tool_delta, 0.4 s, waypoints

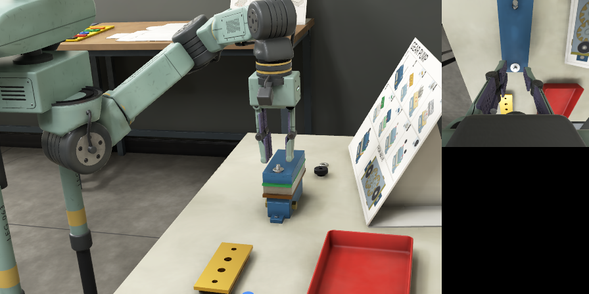R 78 413 1115, 1 100 0, 95 0 -31, 31. Base. Camera 1406, -2 34 94, 100 7 0

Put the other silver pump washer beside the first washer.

R498500523500499500500
